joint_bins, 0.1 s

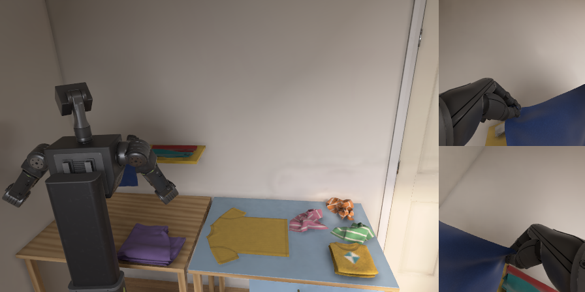R joints 21 18 -39 140 -20 -74 52, 493 -45 1288, 71 28 -65, 69 -10 71, 0, tips 9 35 105, 15 41 105, 3 40 106, -11 38 102, -24 40 92. L joints 8 44 0 121 81 -33 2, 527 194 1287, 45 -71 -54, -69 10 -71, 0, tips 13 -34 106, 20 -40 105, 6 -39 106, -8 -36 47, -18 -35 43. Torso joints 939. Base. Camera -1197 -596 1906, 93 2 -36, 1 -100 -5

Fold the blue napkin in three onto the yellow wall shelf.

128 128 128 128 128 128 128 0 128 128 128 128 128 128 128 128 128 128 128 128 128 128 128 128 128 128 128 128 128 128 0 128 128 128 128 128 128 128 128 128 128 128 128 128 128 128 128 132 128 128
